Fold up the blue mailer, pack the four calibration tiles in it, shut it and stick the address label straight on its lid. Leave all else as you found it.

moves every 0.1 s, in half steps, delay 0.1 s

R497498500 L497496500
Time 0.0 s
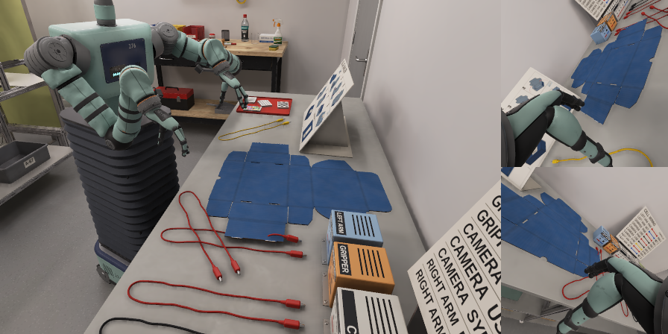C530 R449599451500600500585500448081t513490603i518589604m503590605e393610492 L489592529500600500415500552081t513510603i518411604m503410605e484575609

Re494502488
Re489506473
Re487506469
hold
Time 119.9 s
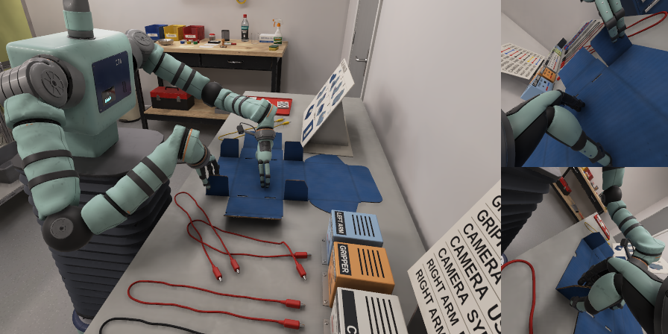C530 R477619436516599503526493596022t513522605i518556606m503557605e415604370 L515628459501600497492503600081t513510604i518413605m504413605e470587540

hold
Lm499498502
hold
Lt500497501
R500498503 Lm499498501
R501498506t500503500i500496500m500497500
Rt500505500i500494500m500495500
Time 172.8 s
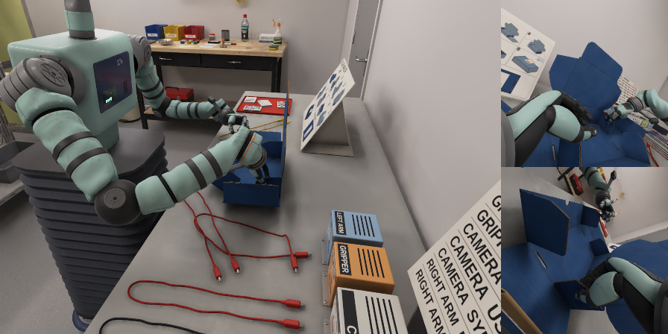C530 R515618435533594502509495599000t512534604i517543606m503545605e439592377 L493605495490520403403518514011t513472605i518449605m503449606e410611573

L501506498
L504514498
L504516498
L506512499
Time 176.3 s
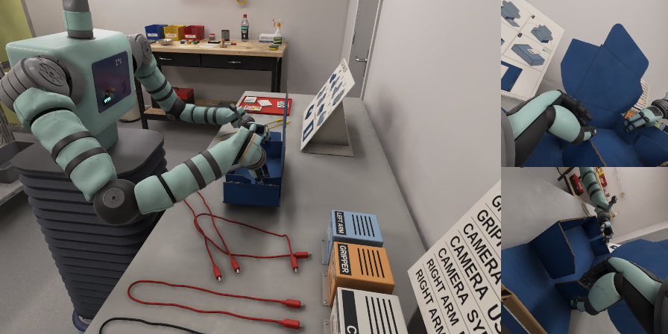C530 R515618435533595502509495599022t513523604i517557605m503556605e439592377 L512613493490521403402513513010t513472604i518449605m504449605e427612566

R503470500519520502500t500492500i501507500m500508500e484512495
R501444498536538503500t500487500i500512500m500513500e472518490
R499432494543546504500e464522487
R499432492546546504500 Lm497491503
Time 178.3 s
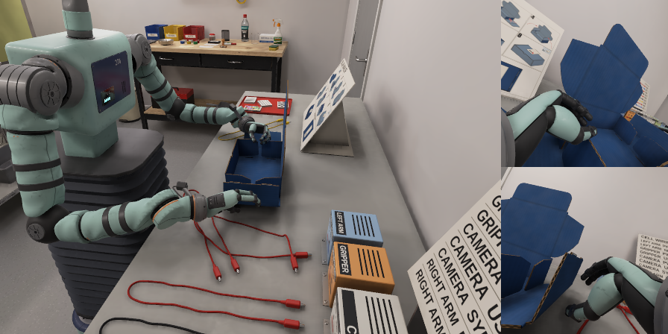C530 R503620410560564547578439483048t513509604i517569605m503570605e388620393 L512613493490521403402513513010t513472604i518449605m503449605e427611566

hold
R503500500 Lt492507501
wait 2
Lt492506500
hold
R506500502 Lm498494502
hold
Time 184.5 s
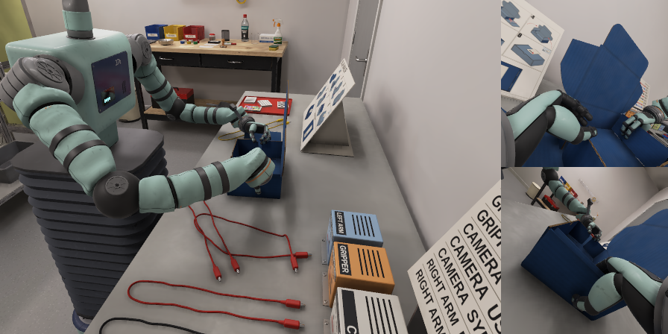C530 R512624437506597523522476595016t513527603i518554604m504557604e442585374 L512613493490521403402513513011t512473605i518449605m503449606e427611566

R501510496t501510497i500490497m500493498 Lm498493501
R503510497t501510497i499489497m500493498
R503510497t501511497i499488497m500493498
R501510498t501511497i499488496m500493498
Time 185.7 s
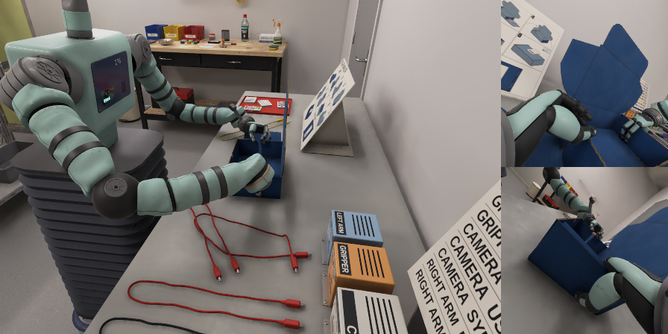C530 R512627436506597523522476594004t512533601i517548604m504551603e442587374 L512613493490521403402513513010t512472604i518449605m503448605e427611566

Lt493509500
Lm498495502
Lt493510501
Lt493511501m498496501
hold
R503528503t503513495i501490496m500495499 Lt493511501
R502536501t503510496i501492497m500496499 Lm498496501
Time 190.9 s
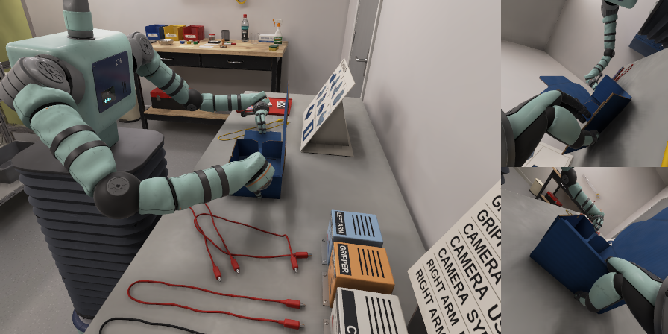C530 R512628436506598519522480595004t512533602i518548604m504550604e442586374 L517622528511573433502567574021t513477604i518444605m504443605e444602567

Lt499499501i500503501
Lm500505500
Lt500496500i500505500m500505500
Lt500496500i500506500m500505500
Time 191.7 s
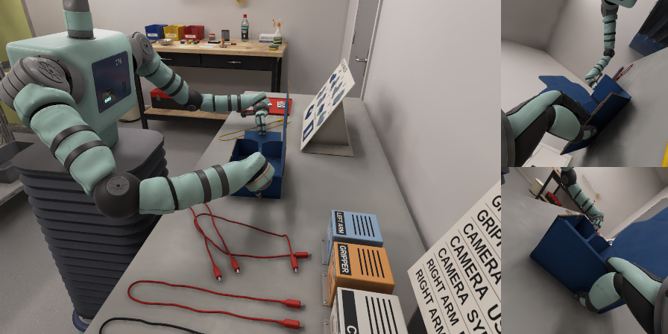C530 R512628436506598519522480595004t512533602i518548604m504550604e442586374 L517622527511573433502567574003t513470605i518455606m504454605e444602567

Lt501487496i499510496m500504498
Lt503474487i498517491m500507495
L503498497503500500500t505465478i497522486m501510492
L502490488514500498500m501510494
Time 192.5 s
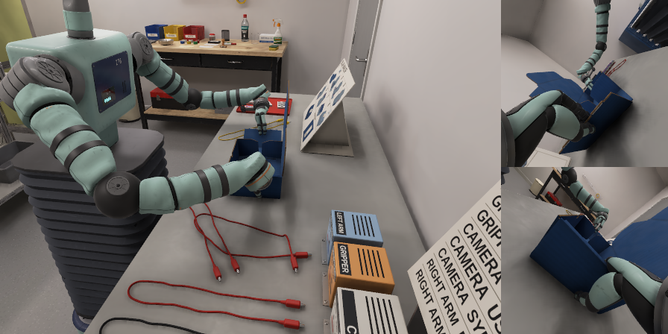C530 R512628436506598519522480595004t512533602i518548604m504550604e442586374 L516619524510585449502551586000t512467604i518459605m501457605e444600569

L500484452561506511500e550458499
L500492449564502513500e561454485
L500500446562500512500
L499506450555500505500
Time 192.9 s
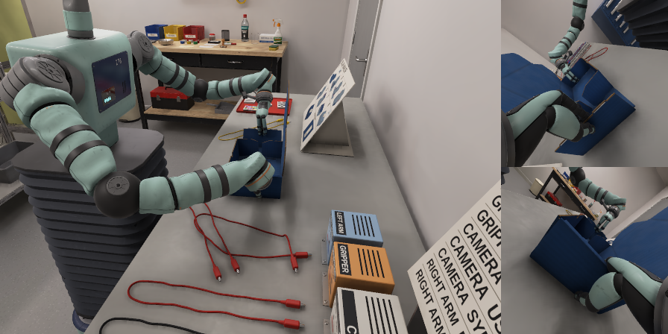C530 R512628436506598519522480595004t512533602i518548604m504550604e442586374 L516616516502600493503507600000t512467604i518459605m501457605e454591570

L500512459547500502500
L499514463537500502500
L499516469528500500500
L500512477518500499500
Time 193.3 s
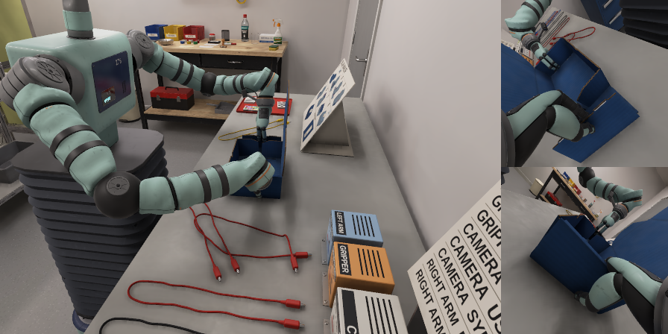C530 R512628436506598519522480595004t512533602i518548604m504550604e442586374 L515618508500596530503470595000t512467604i518459605m501457605e465584563

L501502486510500500500
L500480490504500501500
L502460488503500503500
L502450481
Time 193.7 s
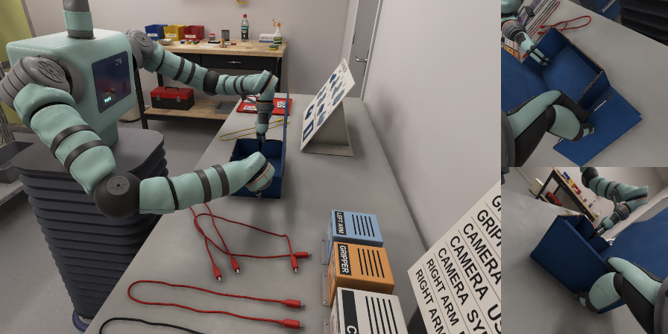C530 R512628436506598519522480595004t512533602i518548604m504550604e442586374 L515618505502591541503459591000t512467604i518459605m501457605e468581559

L500448474500500503500t506465479m503512492e520474485
L499452469499500502500
L499462469496500502500
L499476479
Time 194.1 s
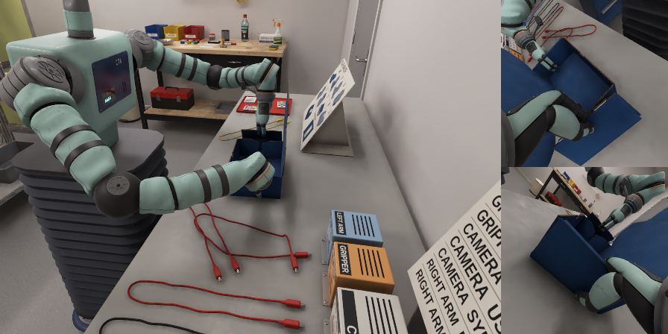C530 R512628436506598519522480595004t512533602i518548604m504550604e442586374 L514608501502590543503457590000t512467604i518458605m504457605e472575557

Lm500512493
L501498496496500502500
hold
L500500503493500502500
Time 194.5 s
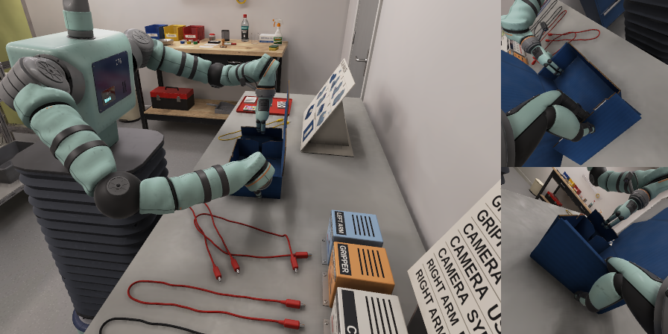C530 R512628436506598519522480595004t512533602i518548604m504550604e442586374 L514605499502591542503458591000t512467604i518458605m504457605e474573556

L504500527476500504500
L507504555456500503500
L506512572448500501500
L508520573450500498500t505473486i498519490m500509495
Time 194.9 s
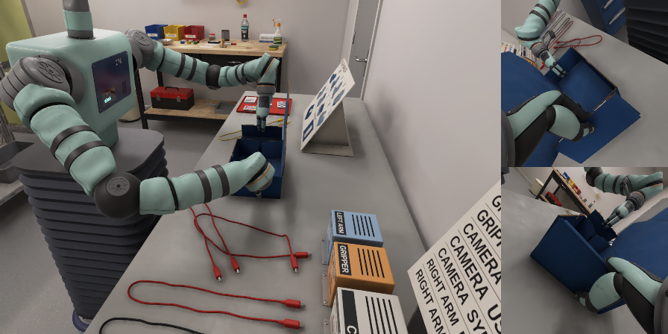C530 R512628436506598519522480595004t512533602i518548604m504550604e442586374 L515605504501596526503474596000t512467604i518458605m504457605e468578563

L505516545468500498500t501490497i499507498m500503499
L502506517t500501500i500499500m500499500
Lt500501500i500499500m500499500
L501498498t500501500i500498500m500498500
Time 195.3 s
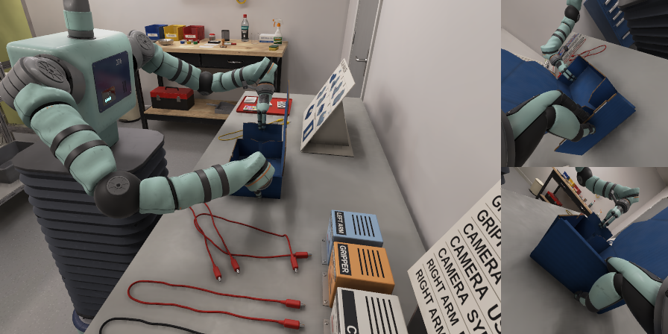C530 R512628436506598519522480595004t512533602i518548604m504550604e442586374 L516608513502600503503497600000t512469604i518458605m504456605e459585570

Lt500501499i501494501m500497500
Lt501504499i501490499m500494500
Lt501510499i501482499m500489500
Lt501511500i500483499m500489500
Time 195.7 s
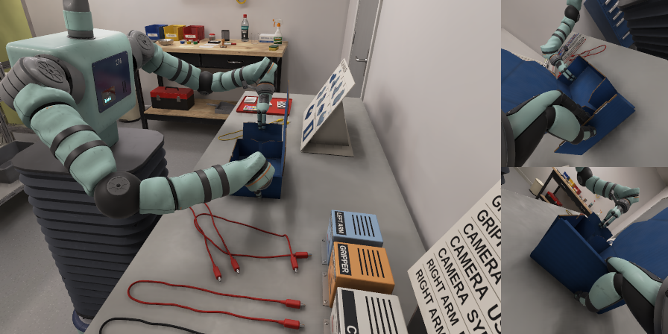C530 R512628436506598519522480595004t512533602i518548604m504550604e442586374 L515608513502600503503497600005t512472604i518455606m504453605e459585570

Lt500507500i500490500m499492500
Li499498500
Lt500499500
L503498500497498500500t500502500i500498500m500496500e497508497
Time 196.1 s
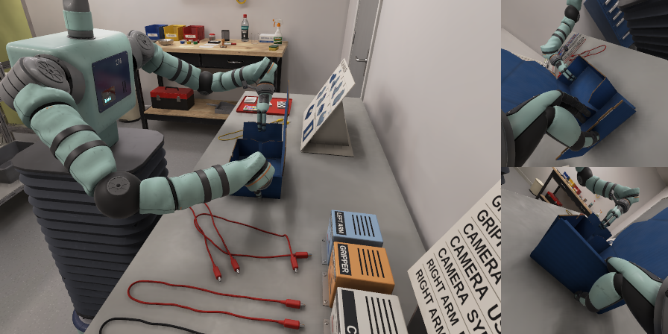C530 R512628436506598519522480595004t512533602i518548604m504550604e442586374 L515608513502600503503497600027t512481604i518440605m504442605e459585570

L502486501484480500500t500508500i500492500m500491500e479520506
L502476504472460500500t500510500i500490500m500489500e459530519
L501472508464452500500i500492500e448538520
L500474510463452501500
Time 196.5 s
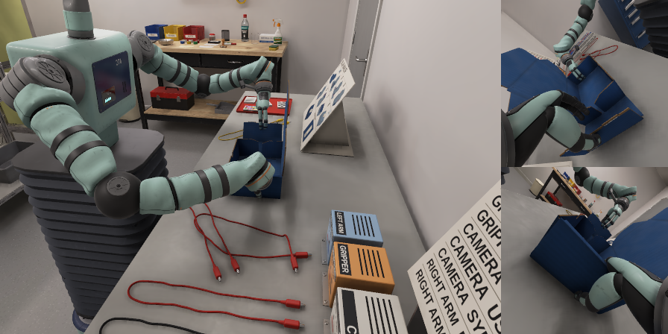C530 R512628436506598519522480595004t512533602i518548604m504550604e442586374 L516606513502600492488508599040t512487604i518434605m503434605e455588572

L498478512463452501500
L499484514462450500500
L499488517462450500500
L499492520463450501500e429556479
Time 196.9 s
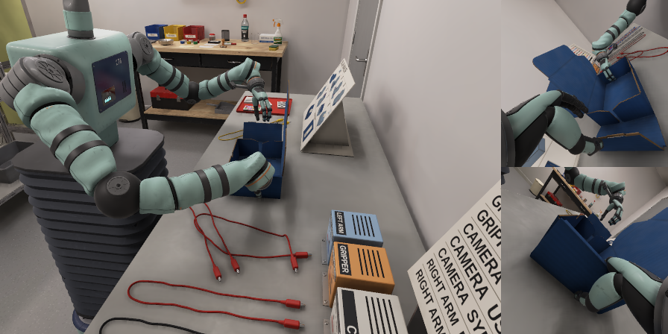C530 R512628436506598519522480595004t512533602i518548604m504550604e442586374 L515601515510594467454534582048t512491604i518430605m503430605e442598575

L500496523463450501500
L498500524463450498500
L497504526463450498500
L497508526463452501500e431552436
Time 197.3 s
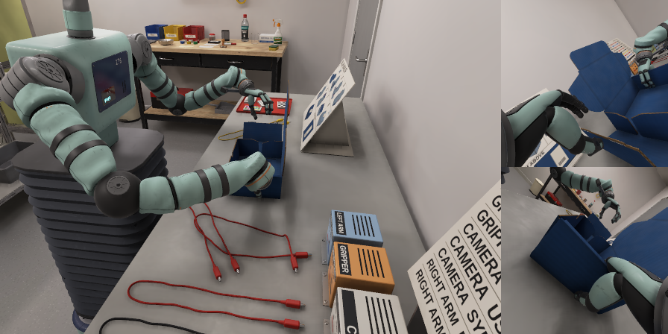C530 R512628436506598519522480595004t512533602i518548604m504550604e442586374 L515599520526581448429553547048t512491604i518430605m503430605e427609569

L498516524464452500500
L499530517469456501500
L499562504482474501500
L501592493e454508486
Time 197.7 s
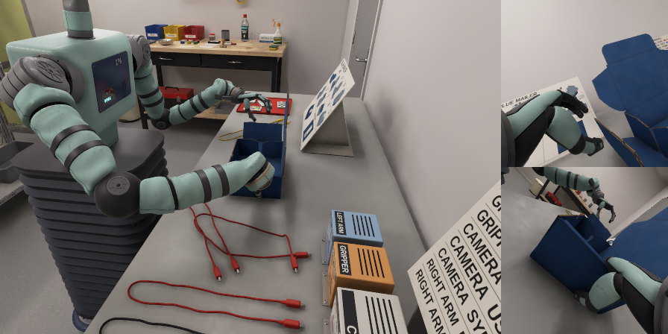C530 R512628436506598519522480595004t512533602i518548604m504550604e442586374 L515602525546567441420559505048t512491604i518430605m503430605e412619554

L500584490500498500500e468500505
L501558493
L501530496
L501512498
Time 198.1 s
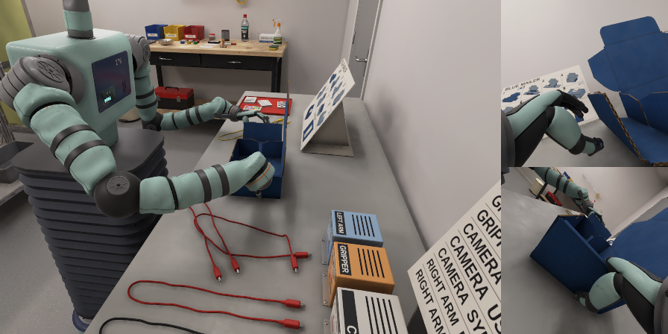C530 R512628436506598519522480595004t512533602i518548604m504550604e442586374 L515620523548565441420560500048t512491604i518430605m503430605e405620552

L501502498
hold
hold
L503502487
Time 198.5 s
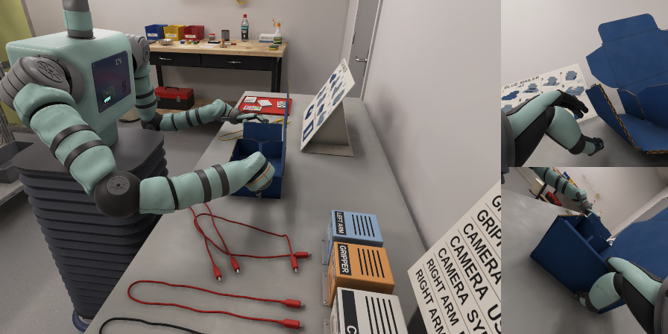C530 R512628436506598519522480595004t512533602i518548604m504550604e442586374 L515620523548565441420560500048t512491604i518430605m503430605e405620552

L503504474
L501504470
L500502472500498500500e494504485
L500496474501496496500e493502489
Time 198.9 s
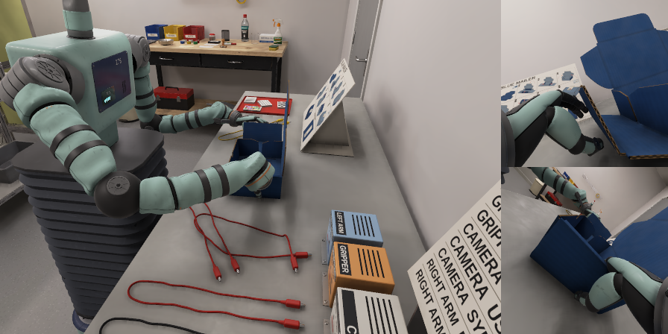C530 R512628436506598519522480595004t512533602i518548604m504550604e442586374 L514621518548565442420560500048t512491604i518430605m503430605e405621548

L499492476503498493500e494502495
L501482480506502489500e500498516
L501474480509508489500
L503470477512518489500
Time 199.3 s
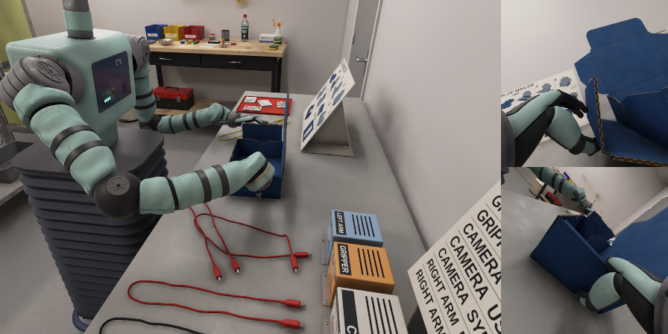C530 R512628436506598519522480595004t512533602i518548604m504550604e442586374 L514618514553564444424565502049t512491604i518430605m503430605e404621548

L503472474514528488500
L504474470517534488500
L504476467517538488500
L506480464517544488500t501500501i500501501e566462558
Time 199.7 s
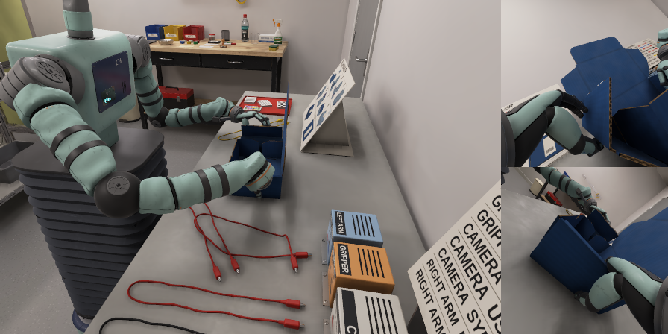C530 R512628436506598519522480595004t512533602i518548604m504550604e442586374 L514613508546566441433570525049t512492604i518430605m503430605e411618559

L509484463516552490500t501499501e577462541
L511488460518556491500
L513492459521558494500
L510494459524556496500t501494500i500501499m500502500
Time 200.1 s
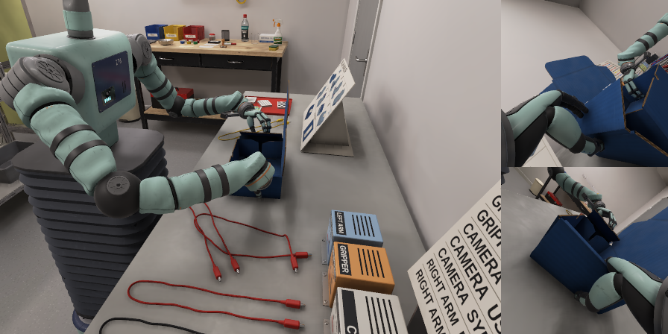C530 R512628436506598519522480595004t512533602i518548604m504550604e442586374 L515610499527571436455569557050t512493605i517430606m503430605e427610569

L510496462525550497500t501486499i500507499m500505500
L510502472522540498500t501492500i500502500m500502500
L509504482518530499500t500493499i500503500m500503500
L506502489511518499500t500494499i500504499m500504499
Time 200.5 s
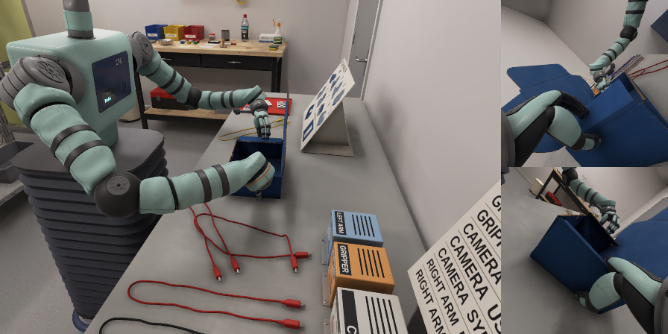C530 R512628436506598519522480595004t512533602i518548604m504550604e442586374 L516610493508582443481558580040t513486605i517434606m503433605e445600568

Li500504499m500504500
hold
Lt499496499i500500501
Lt499497500i500498501m500501500
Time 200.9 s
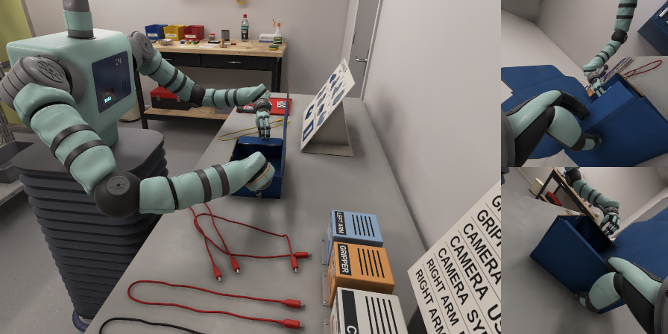C530 R512628436506598519522480595004t512533602i518548604m504550604e442586374 L516611493505584446486555583037t514486604i517438605m503435605e450598567

Lt499498500
L502502494502500501500t499499500i500498500
L503510490516508500500
L504520485531514499500
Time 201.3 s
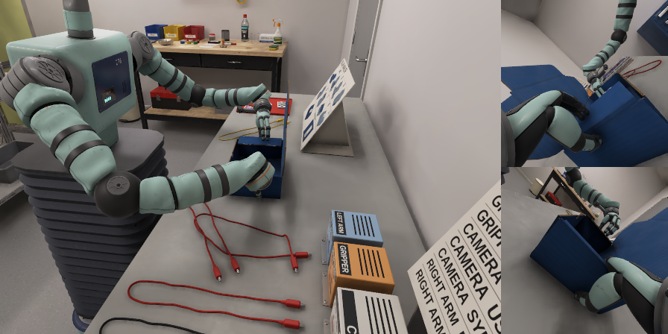C530 R512628436506598519522480595004t512533602i518548604m504550604e442586374 L516611492505585447487553584039t513487604i517435606m503436605e450598567

L504526483543514501500i500499500m500499500
L504528483544510502500t501495500i500501500m501500500
L507526488529508503500t501491500i500503500m500502500
L509520495510508500500
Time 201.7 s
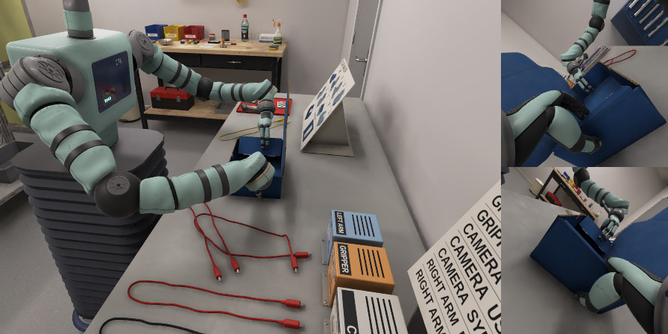C530 R512628436506598519522480595004t512533602i518548604m504550604e442586374 L517616491501596474496526596041t512489604i517435605m504435605e459590565

L507518498t501491499
L503520500t500491499i500502500
L502520501t500490498i500503499
L502518501t501488499i500506499m500505500
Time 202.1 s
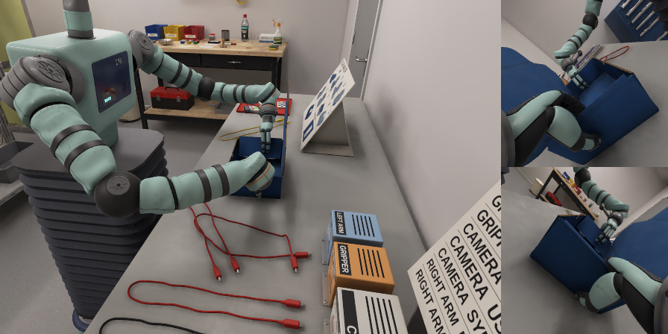C530 R512628436506598519522480595004t512533602i518548604m504550604e442586374 L518620491500597476499524597035t513485604i517438605m503437605e461589563

L502516501t501488498i500506499m500506499
L502516501t501488498i500506499m500506499
L502514501t501487498i500506499m500505499
L500514503t501487498i500506499m500505499
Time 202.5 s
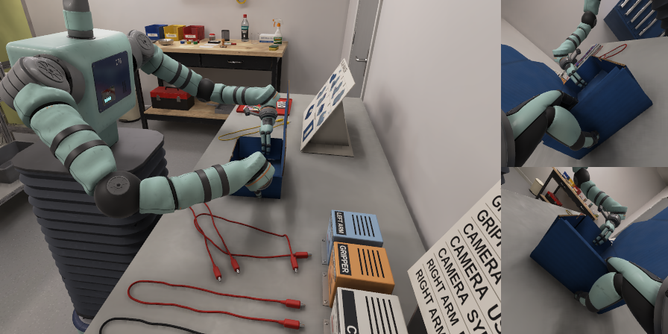C530 R512628436506598519522480595004t512533602i518548604m504550604e442586374 L518622493500597475499525597024t513479603i517443604m503441604e460590563

L502516504t502487498i500507499m500506499
L502516504t502487497i500508498m500507498
L500516503t502487496i500510497m500508498
L500516503t501487496i500510497m500509498
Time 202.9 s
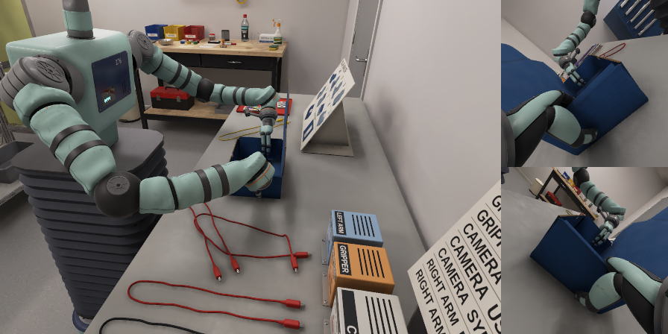C530 R512628436506598519522480595004t512533602i518548604m504550604e442586374 L518624494500597475499525597018t513474603i518445604m503443604e459591563

hold
L500512500t502488496i499509497m501508498
Lt502487496i499509497
L500510497t502487496m501506498
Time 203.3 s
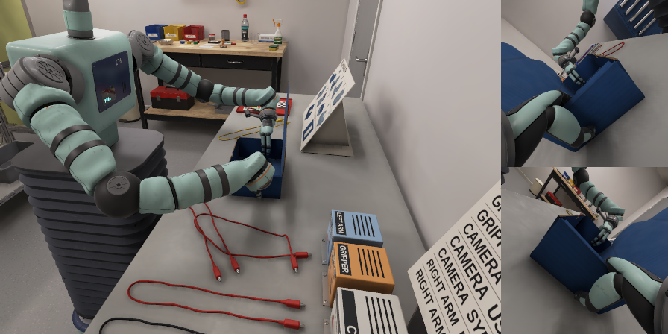C530 R512628436506598519522480595004t512533602i518548604m504550604e442586374 L518625495500597475499525597009t513470601i517450603m503448604e459591563

L501512496t502486496i500509498m500507498
L499514494t502485495i500510497
L499520494t502485494m500507497
L499526494t502484494i500510496m500507497
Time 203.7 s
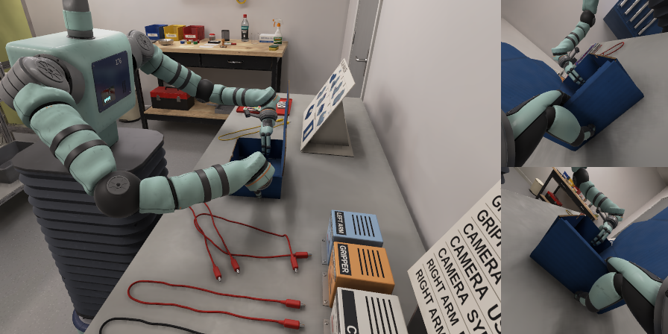C530 R512628436506598519522480595004t512533602i518548604m504550604e442586374 L518625495500597475499525597006t513468602i517451603m504449604e459591563

L499530494t502482492m500505498
L501530493
L501528493
hold
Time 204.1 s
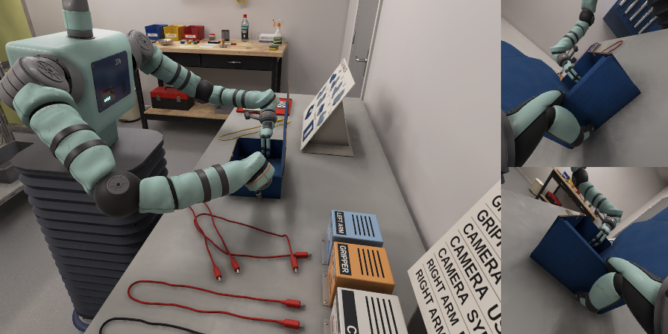C530 R512628436506598519522480595004t512533602i518548604m504550604e442586374 L518627495500597475499525597004t512467601i518452603m503449603e458592563

hold
hold
L499532492t503487496i499507498m500504499
L499538492t502490497i499505498m500503499
Lt502492498i499503499m500502500
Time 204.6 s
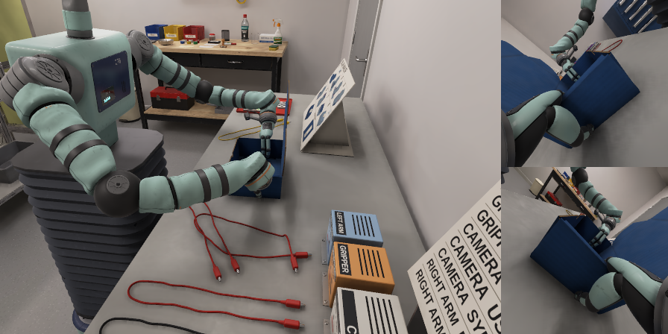C530 R512628436505598519522480595004t512533602i518548604m504550604e442586374 L518628495501597475499525597005t512468601i518452603m503450603e458592563

L499536494t502493498i500502499m500501500
L499532494t502493499i500501500
Lt502494499
Li500501500
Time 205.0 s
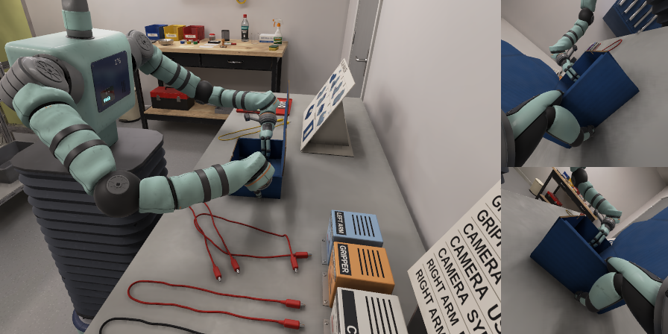C530 R512628436505598519522480595004t512533602i518548604m504550604e442586374 L518628495500597475499525597006t511469602i518452603m503450604e458593562

L499532494t502494498m501500500
L499530494i500500499
R500514497504500501500 L499518494
R501508496508500499500t503518492i499487494m500493497 L499508494t502496499i500499500
R500508497507500498500t501506498i500495498m500498499 L499506494t501499500i500500501
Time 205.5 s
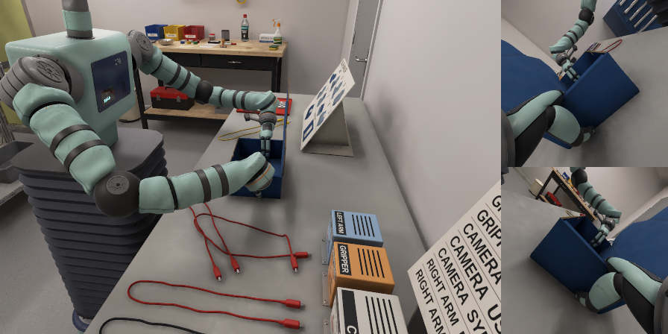C530 R512628436505598520522479595004t512533602i518548604m504550604e442586374 L518628495500597475499525597007t512470602i518451603m504450604e458592562

Rt500499500i500501500m500501500 Lt500501500
Ri500502500m500502500 Lt500501500i500499500m500499500
Rt500499500i500502500m500502500 Lt500502500i500498500m500497500
Rt500499500i500502500m500502500 Lt500502500i500497500m500496500
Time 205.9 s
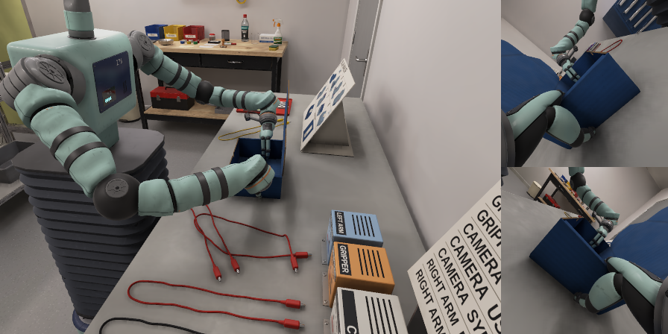C530 R512628436506597523522477595008t512530603i518550604m504551604e441587374 L518628494500597475499525597009t512472603i518451604m504449604e458592563

Rt500494500i500506500m500506500 Lt500503500i500496500m500496500
Rt501491501i500509501
Rt501491502i500509501m500504501 Lt500502500
Rt501492502i500508501m500502501 Lt500502500i500499500
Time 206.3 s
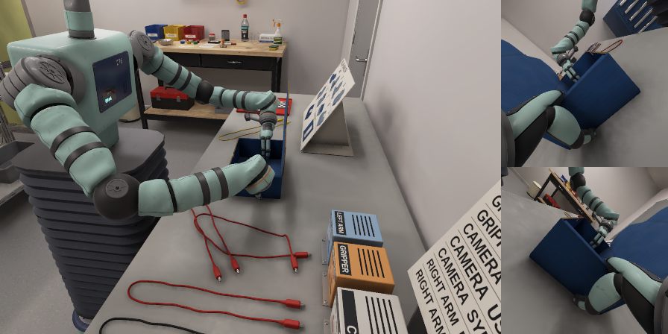C530 R512628436506597523522476595017t512526603i518555604m504556604e441587374 L518628494500597475499525597016t512474603i518447604m504445604e458593563

R498500496500504500500t501489502i500507500m500503500 L500502497502498501500t500504501i500497501m500497501
R498458499495526503500t501482502i500508500m500508500 L500480497503490503500t501513501i500488501m499491501
R498412499491548505500t501475500i500510500m500513500 L497452497503482503500t501518502i500479501m499485501
R495386493489558504500t500487500i500507500m500511500 L496414502503472503500t501520501i500479501m499481501
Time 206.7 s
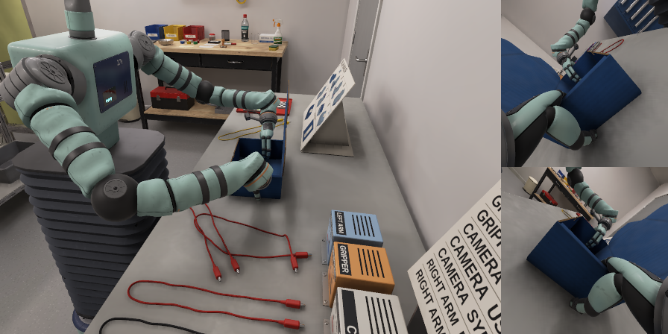C530 R513625435507598520530479593034t513517605i518565605m504561605e441585371 L519627494500597476496524597024t512479603i518442604m504441605e458592564

R491392482489560504500t500496500 L497392510503466505500t500515500m500485500
R492430455489560504500t500503500 L502400535503460505500t500509500
R498470426489562504500t500503500 L514424563503456505500m500496500e488458550
R501496403488562506500 L523458590505458507500e477468551
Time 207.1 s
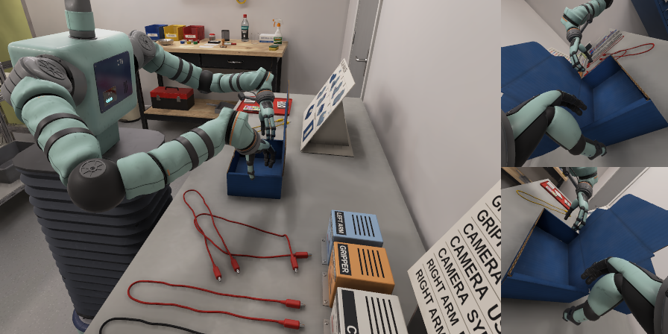C530 R512604430510599507568488572054t513505605i518572605m504572605e439570360 L519607498503598480471520594064t512499604i518422605m503422605e458582574

R501510390488560506500 L526484608505460507500e467472550
R501516388486558504500 L526494614505460504500e464474548
R501518388486556504500 L525494615505462504500e467474540
R504526393489548504500 L526496618506462505500e472476534
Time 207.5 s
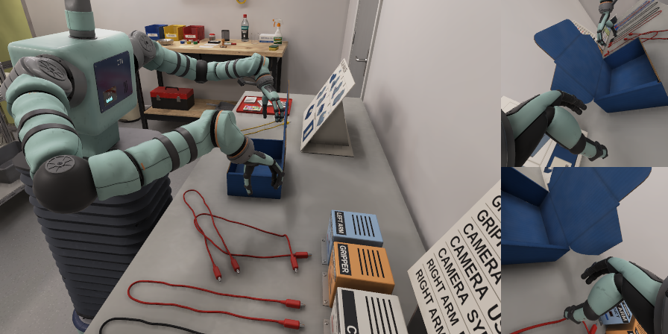C530 R513605407507600493593496535053t513506605i518572605m504572605e432565352 L525601520505599484443516580067t512500604i518421605m503421605e451576585

R513538400492536504500 L527496617506462505500
R522554405495518503500 L528498615506462505500
R527564412 L528496615507462503500
R522556431 L525496615507462503500
